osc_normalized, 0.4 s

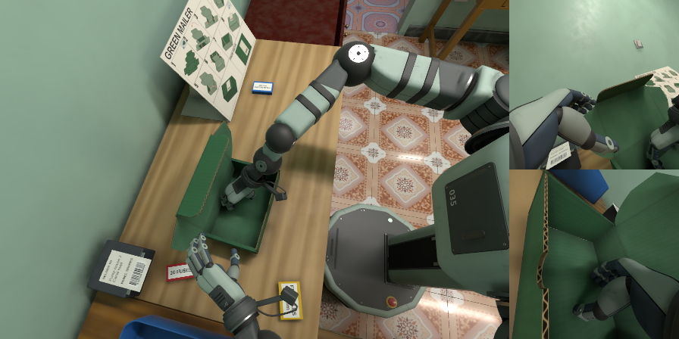R 588 -2 814, 1 1 -100, 81 58 1, 50, tips 12 6 104, 17 69 105, 3 69 105, -11 71 103. L 580 146 1004, 35 -74 -58, -77 13 -63, 70, tips 12 2 105, 18 -81 105, 4 -80 105, -10 -81 102. Base. Camera 460 173 1510, 14 -38 -92, -98 -20 -7

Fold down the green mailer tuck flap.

[0.000, 0.000, 0.000, 0.000, 0.000, 0.000, -0.19, 0.000, 0.000, 0.000, 0.000, 0.000, 0.000, 0.000, 0.000, 0.000, 0.000, 0.000, 0.000, 0.031, 0.214, -0.224, 0.057, 0.442, -0.093, -0.73, 0.000, 0.000, 0.000, 0.000, 0.000, 0.000, 0.000, 0.000, 0.000, 0.000, 0.000, 0.000, 0.000, 0.000, 0.000]
